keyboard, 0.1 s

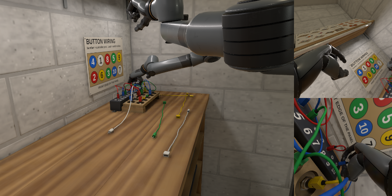R -85 290 1370, -6 88 48, -97 -16 18, 0, tips 13 36 107, 25 56 110, 6 45 63, -14 43 56. L -40 -63 819, -45 58 68, 32 82 -48, 12, tips 16 -27 124, 25 -66 125, 6 -44 75, -13 -40 67. Base. Camera 1226, -1 27 96, 100 2 0

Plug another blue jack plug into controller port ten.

R> f1 w1 i2
